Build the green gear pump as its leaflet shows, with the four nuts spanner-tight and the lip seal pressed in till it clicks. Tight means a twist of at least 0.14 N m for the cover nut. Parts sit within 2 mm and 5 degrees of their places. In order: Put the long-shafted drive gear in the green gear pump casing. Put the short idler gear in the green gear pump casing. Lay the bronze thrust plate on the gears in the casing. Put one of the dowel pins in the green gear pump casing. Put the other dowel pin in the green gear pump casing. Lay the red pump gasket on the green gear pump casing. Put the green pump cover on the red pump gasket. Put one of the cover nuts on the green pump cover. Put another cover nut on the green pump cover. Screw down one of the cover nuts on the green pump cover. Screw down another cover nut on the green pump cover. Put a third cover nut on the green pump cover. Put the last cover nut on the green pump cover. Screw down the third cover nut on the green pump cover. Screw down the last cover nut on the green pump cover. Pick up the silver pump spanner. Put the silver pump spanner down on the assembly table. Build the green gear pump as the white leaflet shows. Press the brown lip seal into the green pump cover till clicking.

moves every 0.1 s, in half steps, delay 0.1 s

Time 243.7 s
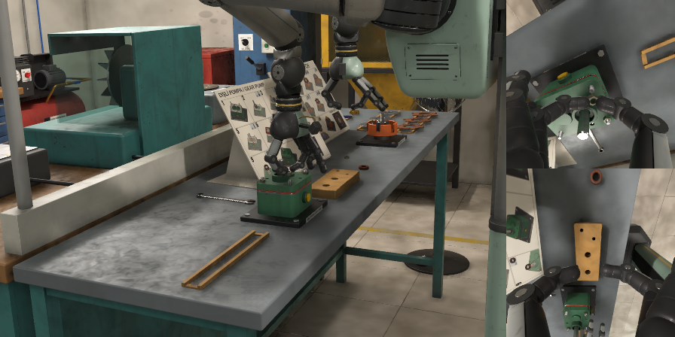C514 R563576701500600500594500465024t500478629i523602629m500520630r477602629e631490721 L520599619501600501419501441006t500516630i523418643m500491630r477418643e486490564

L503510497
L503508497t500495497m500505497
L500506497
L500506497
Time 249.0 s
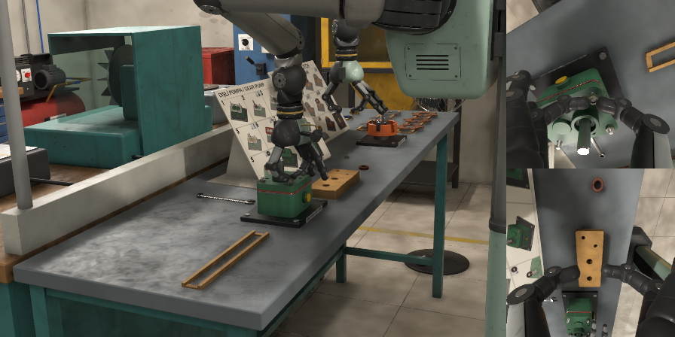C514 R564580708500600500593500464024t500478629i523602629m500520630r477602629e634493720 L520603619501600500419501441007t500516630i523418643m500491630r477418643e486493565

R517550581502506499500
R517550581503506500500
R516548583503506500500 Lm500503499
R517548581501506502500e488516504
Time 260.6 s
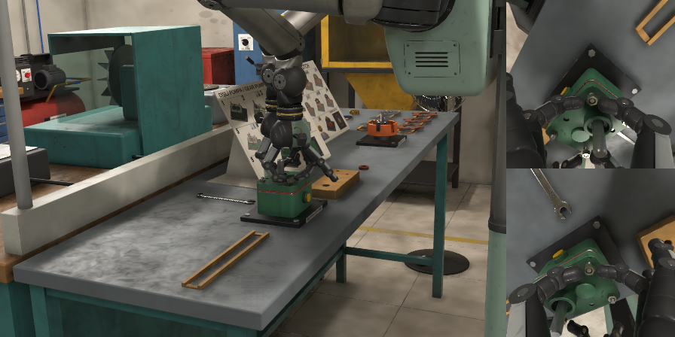C514 R514602648500600501579499561015t500481629i523581644m500514630r477580644e556497698 L520604619500600500402500482015t500518629i523402633m500485630r477402633e487491567

R500498497500414500500t500505498i500513490m500493497r500514490e494478492 L500498500500414500500t500495500
R502498499500424500500i500503498m500495497r500502498 L502498499500426500500t500499499m500501499
R502498499500462500500i500499501m500496498 L503500497501462502500t500498498i500502502m500503498r500502502
R503498497500522500500t500503499m500497499 L505500496501522502500t500497498i500504503m500504498r500504503
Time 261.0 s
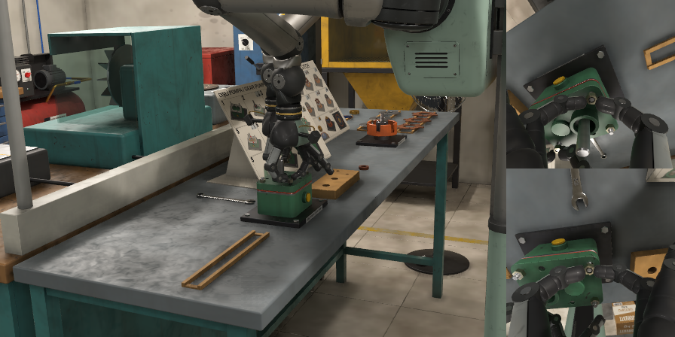C514 R514602648500600501543500590008t500485628i523599633m500511629r477600632e555493697 L519604619500600499420500440010t500515629i523398629m500488630r477398629e486494566

R504498499498572501500t500504499i500499501m500496498r500496503 L506500498500572500500i500504504r500504504
R504500499498596501500m500494497r500495504 L505500496497594500500i500505504r500505504e509474514
R503500497500598500500t500505498i500498502m500493497r500494504 L503500497498596501500
R503500497500600500500i500498502m500492496r500495503 L503500497500600500500
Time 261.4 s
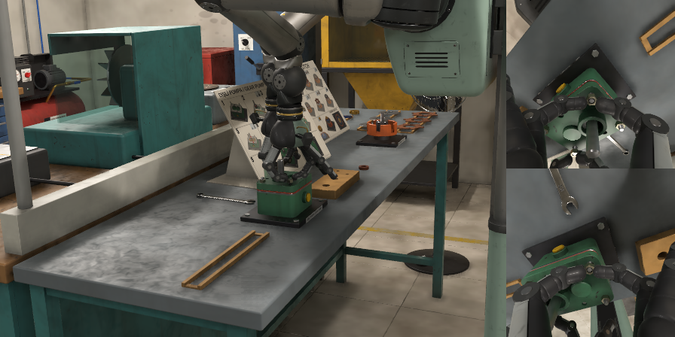C514 R514602648500600500575500567007t500486628i523599633m500511629r477596634e556496698 L520604619500600500403500474009t500515629i523402633m500488629r477402633e487491567

R503500497500590500500t500506497i500497502m500491496r500495503 L502500496499590498500i500501501r500501501
R503500497500556500500t500507497i500497502m500491495r500496503 L500500497500556500500
R503500497500520500500t500507496i500497502m500490494r500496503 L502500499500518500500
Rt500508496i500499501m500489494r500494504
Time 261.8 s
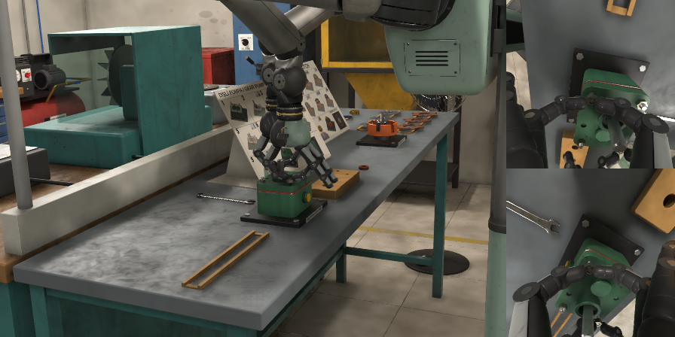C514 R514602647500600500599500511007t500486629i523593637m500511630r477590638e557500699 L520604618500600500406500535008t500515628i523404635m500489629r477404635e488487568

Ri500499500r500493504
R502500499500496500500t500506497m500492496r500496502 Lt500498499
R502500499500486500500t500502499m500497499r500502499 L502500499500488500500t500499500m500501500e503500503
R502500499502468499500t500499500i500498501m500501500r500505497e492490494 L502502499501470502500t500501500m500499500
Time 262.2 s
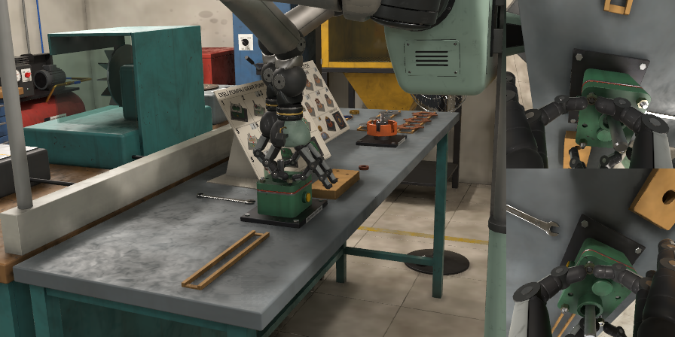C514 R514602647500600500600500510007t500486629i523589640m500511630r477583643e557500700 L520604618500600500407500536008t500515628i523405635m500489629r477405635e488487569

R502500499502432499500i500499501 L502500499501434502500
R502500499500408500500t500499500i500500501 L502500499500408500500t500502500m500499500
R502500499500434500500t500498500i500499501m500502500 L502500499500432500500m500498500
R503498497500476500500t500497500m500503500 L502500499500474500500
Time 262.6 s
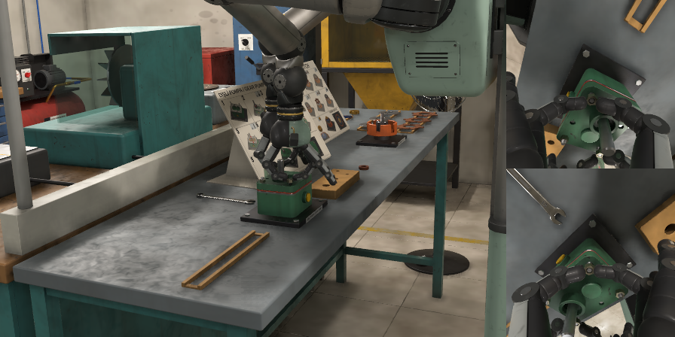C514 R514602648500600500585500552009t500485629i523589640m500511630r477588640e556497699 L520604619500600500400500493010t500516628i523405635m500488629r477405635e487490568

R503498497500496500500i500500501m500502500 Lt500501500
Rt500498500i500500501
Rt500499500i500506496m500501500r500505497
Rt500501500i500508494r500509494
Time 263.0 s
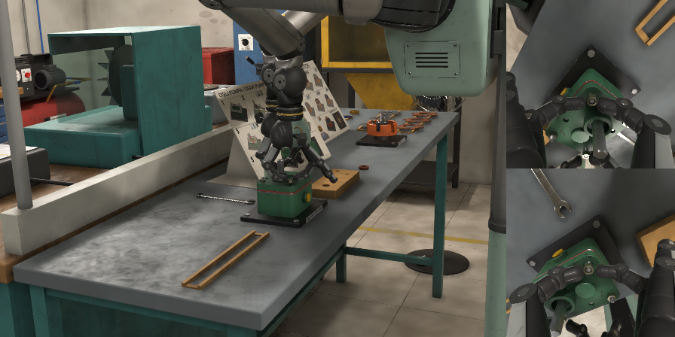C514 R515602648500600500579500561014t500482629i523588640m500514630r477588640e556497698 L520604619500600499402500482013t500517628i523405635m500487629r477405635e487491567

Ri500511491m500501500r500511492
R500498497i500508493r500508493 Li500499500r500499500
Ri500507494r500506495 L502498499i500496497m500499501r500496497
R500498497 Lt500500501i500495496r500495496
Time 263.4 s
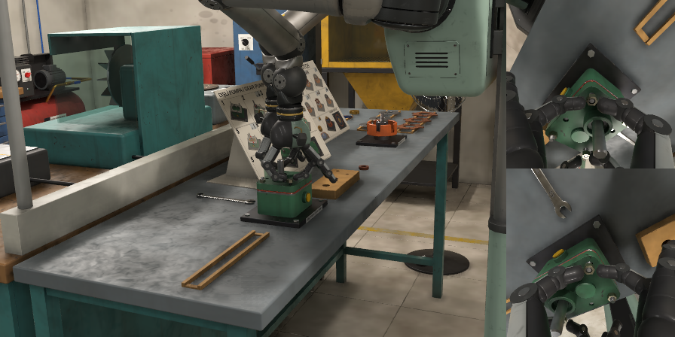C514 R514602648500600500579500561014t500483629i523595635m500515630r477599632e556497698 L520604619500600499402500482013t500517628i523404635m500486629r477404635e487491567

Ri500506495 Lm500498501
Ri500504496 Li500496497r500496497
Ri500504496
R502498499500474500500t500503500m500497500 L502498499503472500500t500496500i500498498m500503500r500498498
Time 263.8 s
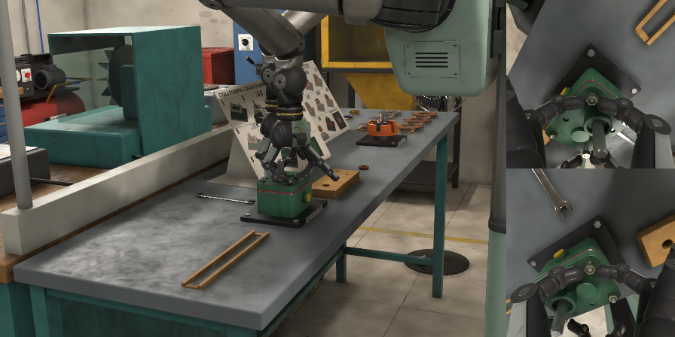C514 R514602647500600500579500561014t500483629i523600631m500515630r477602629e556497698 L520604619500600499402500482014t500517629i523400631m500485630r477400631e487491567

R502498499500426500500t500502500m500498500e496480495 L502498499503426500500t500498499m500502499e495514494
R500498497500412500500t500506497i500497503m500491495r500496503 L500500497502414499500t500495498i500500499m500507497r500500499
R502500499500440500500t500499500i500501500m500499500r500501500 L502500499500442500500t500498498i500501501m500503498r500501501
R502500499500492500500t500502499i500500501m500496499r500501500 L503500497500492500500t500497499m500503499
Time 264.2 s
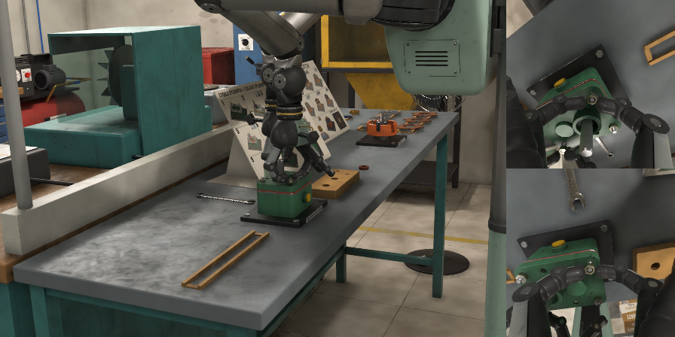C514 R514602647500600500547500588009t500485628i523602629m500512629r477601630e555494697 L520604619500600500417500444010t500515628i523400632m500488629r477400632e486493566

R503498497500550500500t500507496i500497502m500489494r500497503 L503500497500550500500
R503498497500586503500t500512493i500494505m500481488r500494505 L503500497498586501500
R503498497501598502500i500494505r500492506 L503500497498596501500e509474514
R503498497500598500500i500494505m500482489r500493505 L502500496500596500500
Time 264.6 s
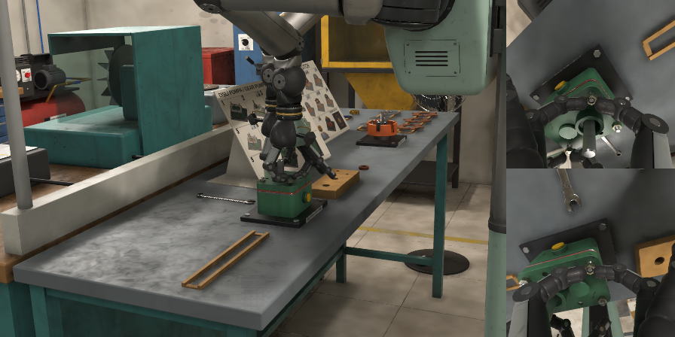C514 R514602647500600500569500573007t500486628i523599632m500511629r477598633e556496698 L520604619500600500406500466008t500514628i523401632m500489629r477401633e487492567

R502500496500598500500t500511494i500494505m500484490r500496503 L502500496500598500500m500503499
R502500496500576500500t500509495i500493505m500486492r500499501 L502500496498574501500i500501500
R502500496500538500500t500508496i500494504m500487493 L500500497498536501500t500497499r500501500
Rt500507496i500497502m500489493 L500500497500508500500i500501500
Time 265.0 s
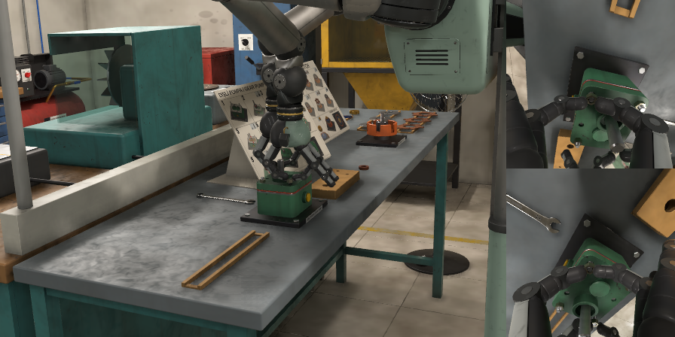C514 R514602647500600500599500513007t500486628i523592638m500511630r477589640e557500699 L520604619500600500405499532008t500514628i523402633m500489629r477401632e488487569

Ri500497502m500490494 Li500502502r500501500
Rt500506497i500497502m500491495r500499500 Lr500502502
R502500499500492500500t500503499i500499501m500495498r500499500 L500500497500492500500t500499500i500501501m500502500r500501501
R500500497500480500500t500500501i500502499m500499500r500501500e498488494 L500500497500482500500t500501500i500499499m500501500r500499500e501504502
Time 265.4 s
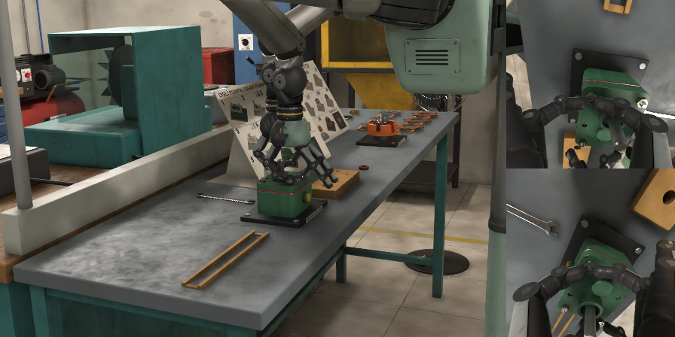C514 R514602647500600500600500509007t500486628i523588641m500511630r477589640e557501699 L520604619500600500407500536008t500514628i523403634m500489629r477403633e488487569

R500500497500452500500t500499500m500501500 L500500497500454500500m500499500r500499499
R502500499500414500500 L502500499502414499500
R500500500502416499500t500498500m500501500 L500500500503416500500t500501500m500498500e494522492
R500500497500456500500m500502500 L502500499500456500500t500501500
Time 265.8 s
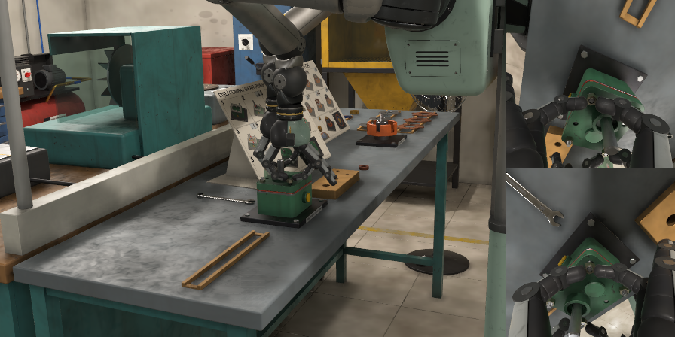C514 R514602647500600500590500545009t500485629i523589640m500512630r477589640e556498699 L520604619500600500400500501009t500515628i523402633m500488629r477403633e487490567

Rt500497500m500503500r500499501 Lt500501500
Rt500498500 Lt500501500m500499500
Ri500503498r500502499 Lt500501500
R502498499502474499500t500505500i500514489m500497500r500513489 L500500497501474502500t500500501i500495496m500502502r500495496
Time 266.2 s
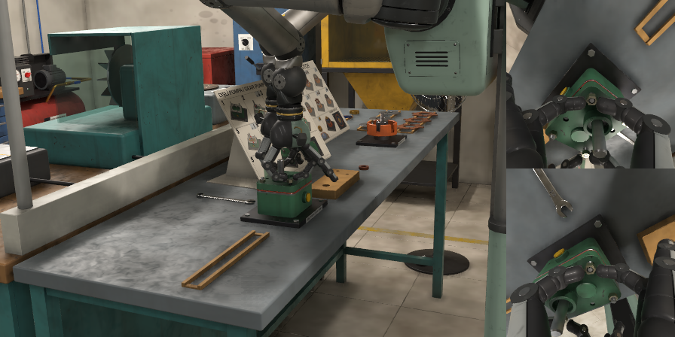C514 R514602647500600500579500561014t500483629i523589640m500514630r477589640e556497698 L520604619500600500402500482012t500516628i523402633m500487629r477402633e487491567

R502498499502426499500t500503499i500513490m500497499r500513490 L502500499501426502500t500498500i500496496m500502500r500496497
R500498500500412500500t500507497i500507494m500490495r500508494 L502498499503414500500t500496499i500501500m500505498r500499500
R502498499500440500500t500504498i500499500m500494497r500502499 L500498497502442499500t500495499i500504503r500503503
R502498499500490500500i500497502 L503500497500492500500r500503502e500500500
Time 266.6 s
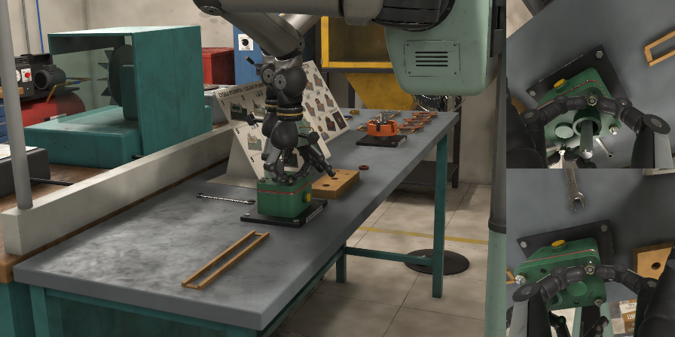C514 R514602647500600500554500584009t500485628i523600632m500512629r477599633e555494697 L520604619499600500414499450010t500516628i523399631m500488630r477398630e486494566

R504498499500550500500t500504499i500494504m500495498r500498502e501508502 L503500497498550501500r500501501e506484511
R504498499501588502500t500504498m500494497r500497502 L503500497498586501500i500502502
R503500497501600502500t500506498i500496503m500493497r500496503 L503500497499598498500i500502502r500502502
R503500497500600500500t500507497i500497502m500492496 L503500497499598498500r500501501e508474509
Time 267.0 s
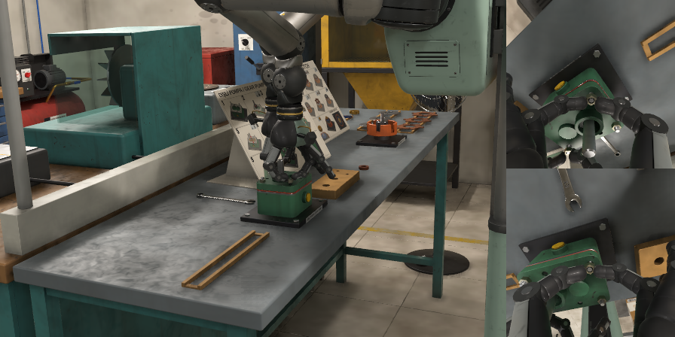C514 R514602647500600500568500573007t500486629i523595635m500511629r477597634e556496698 L520604619499600500406499466008t500514628i523403633m500489629r477401632e487492567

R503500497500598500500i500497503m500491496r500495503 L502502496500596500500
R503500497500574500500t500507496i500496503m500490495r500495503 L502502496500574500500i500501501
R503500497500534500500t500508496i500494504m500489494r500494504 L502500496498536501500
Rt500508495i500494504r500493504
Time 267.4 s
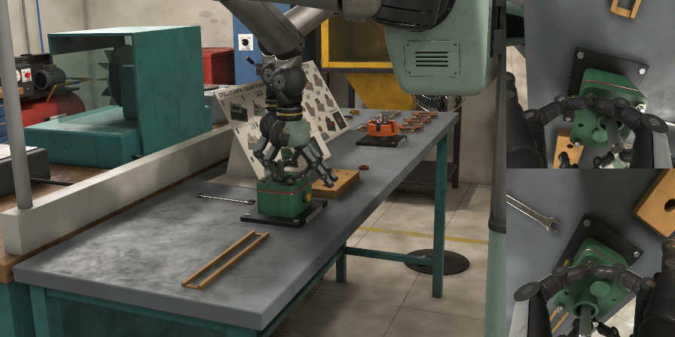C514 R514602647500600500599500514007t500486629i523591638m500511630r477591638e557500699 L520604619500600500405500532008t500514628i523404635m500488629r477402633e488487568

Ri500493504r500493504 L500500497500500500500i500499499
R502500499500500500500t500507496m500490495r500493504
Ri500496502m500491495r500493503
R502500499500492500500t500503498i500500501m500495498r500498501 L503502497500494500500t500499499m500502499
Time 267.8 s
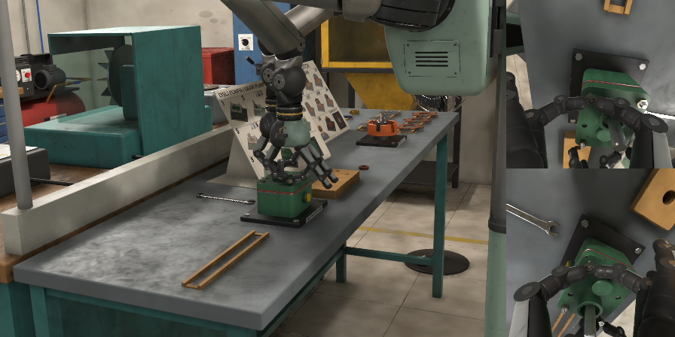C514 R514602647500600500600500510007t500486629i523584643m500511630r477583642e557500699 L520604619500600500407500536008t500514628i523404635m500488629r477402633e488487569

R502500499500480500500t500499500i500503499m500499500r500504498 L503502497500482500500t500501500i500501501m500501500
R502500499500454500500m500501500e495486497 L502500499501454502500m500499500
R502500499500416500500t500499500i500503498 L502500499503416500500t500501500
R502500499500418500500t500499500i500502499m500502500 L502500499502418499500t500501500m500498500
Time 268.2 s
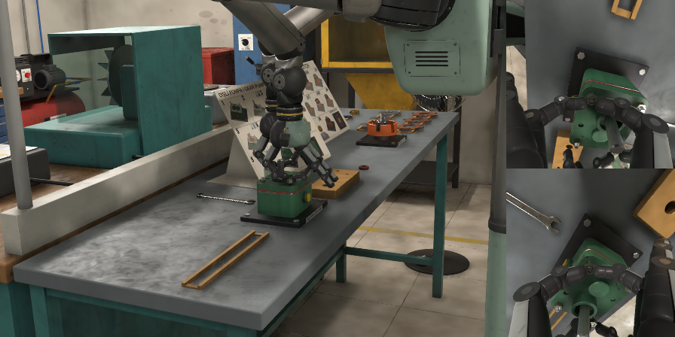C514 R514602647500600500598500521008t500486629i523585642m500511630r477583643e557499699 L520604619500600500403500526008t500515628i523404635m500489629r477402633e488488568

R502498499500454500500t500498500i500503498m500502500 L502500499500454500500t500501500m500498500
Rt500497500m500503500 Lt500501500
R503498497i500503498m500502500
Rt500499500i500505496r500508495
